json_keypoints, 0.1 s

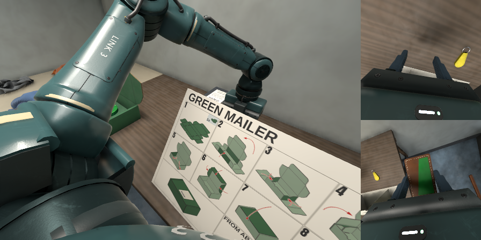R 393 -382 307, 45 -3 -89, -8 -100 0, 63. L 508 172 90, -4 -1 -100, 5 -100 0, 66. Base. Head 42 40. Camera 93 57 447, 57 51 -64, 67 -74 0
{"right": {"points": [338.7, -378.5, 413.7, 396.2, -340.9, 306.8, 389.7, -424.0, 306.6]}, "left": {"points": [513.0, 172.4, 209.6, 510.3, 128.5, 89.9, 505.9, 214.6, 89.5]}, "base": [0.0, 0.0, 0.000], "head": [0.732, 0.700]}

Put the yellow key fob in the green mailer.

{"right": {"points": [338.8, -377.9, 413.9, 396.2, -341.7, 307.0, 390.0, -422.1, 306.9]}, "left": {"points": [510.4, 130.1, 211.7, 510.8, 86.0, 92.1, 503.5, 171.9, 91.5]}, "base": [-0.1, 0.1, 0.000], "head": [0.730, 0.700]}
